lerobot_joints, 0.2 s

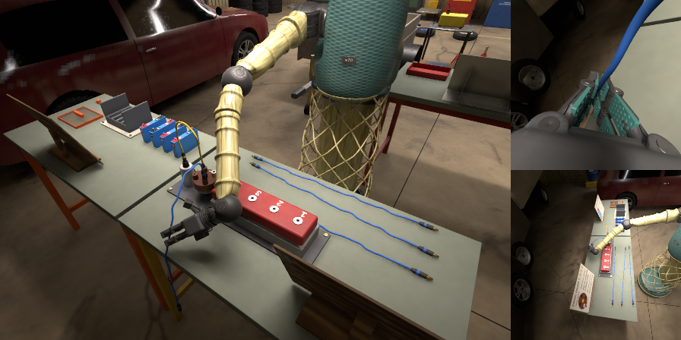R joints 79 17 63 43 40 75 157, 1057 -378 68, 40 -78 -48, -81 -5 -59, 5. Torso joints 822. Camera 1478 141 815, -71 -33 -63, -40 92 -4
{"j1.pos": 78.6, "j2.pos": 17.3, "j3.pos": 62.6, "j4.pos": 43.5, "j5.pos": 40.4, "j6.pos": 74.6, "j7.pos": 157.0, "grip.pos": 5, "t1.pos": 822.2}

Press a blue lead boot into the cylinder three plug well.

{"j1.pos": 82.2, "j2.pos": 21.2, "j3.pos": 66.0, "j4.pos": 50.4, "j5.pos": 44.6, "j6.pos": 77.7, "j7.pos": 157.6, "grip.pos": 0, "t1.pos": 822.2}
